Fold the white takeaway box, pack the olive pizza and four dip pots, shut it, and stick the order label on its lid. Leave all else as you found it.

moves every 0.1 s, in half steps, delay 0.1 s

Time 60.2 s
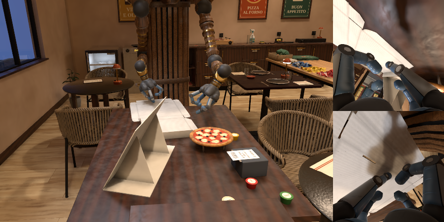C519 R468649733531595504594469514014t500500679i534500632m500534632r465499632e444574833 L540633624446583487583556509015t500500679i534500632m500466632r466500632e582578737

R500516502
R500520502
R500518502
R500518502
R500520502
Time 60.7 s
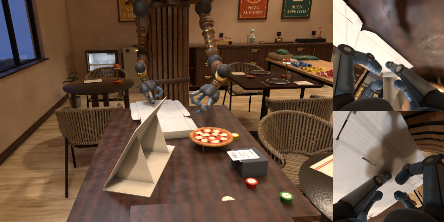C519 R468652733531595504594469514013t500501678i534500632m500534632r465499632e443574833 L540633624446583487583556509015t500500679i534500632m500466632r466500632e582578737

Rt500498501
R502508502t500497502
hold
Rt500496502
Rt500496502
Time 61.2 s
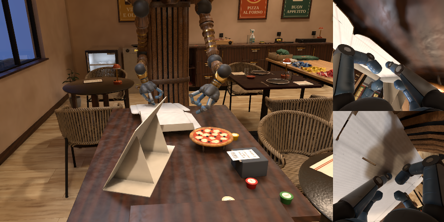C519 R468654733531595504594469514013t500502678i534500632m500534632r465499632e443574833 L540633624446583487583556509015t500500679i534500632m500466632r466500632e582578737

hold
Rt500496502 L502508502
Rt500495503 L506540503
L508572505500498500500
L504582504
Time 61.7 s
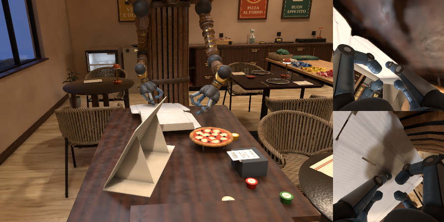C519 R468654733531595504594469514013t500501678i534500632m500534632r465499632e443574833 L541639624446583487583556509015t500500679i534500632m500466632r466500632e582578737

L498572502500498500500
Rt500494503 L484542500
L472514499
L466500496
R498500502t500494503 L468500496
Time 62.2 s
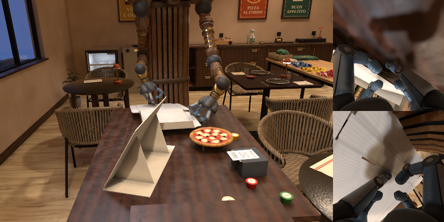C519 R468654733531595504594469514014t500500679i534500632m500534632r465499632e443574833 L537651624445583487582556511015t500500679i534500632m500466632r466500632e580577735

R498486502t500494503 L480500498
R498472502t500494503
R500464502t500495502e506498503
R500460502t500501499e508500501
R500456502t500505497
